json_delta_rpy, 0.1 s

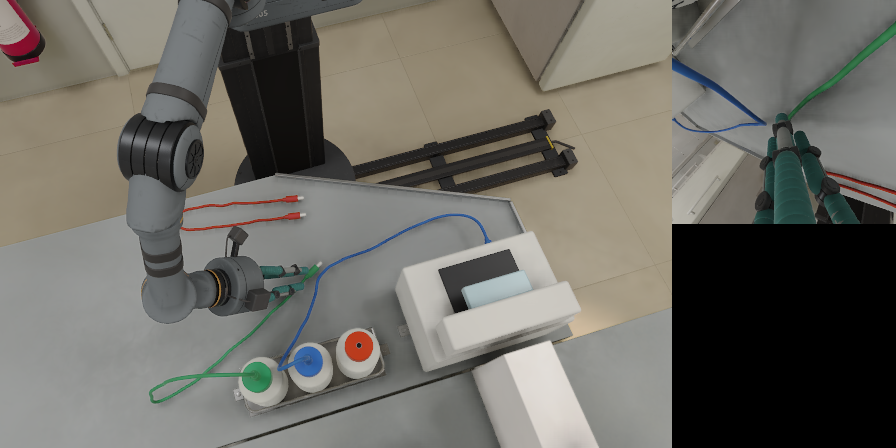R 533 -90 41, -12 66 -74, 22 -71 -67, 24. Base. Camera 840 -96 1023, -37 11 -92, 30 95 -1

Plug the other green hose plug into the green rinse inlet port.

{"arm": {"position": {"x": -0.6, "y": 3.9, "z": -6.1}}}
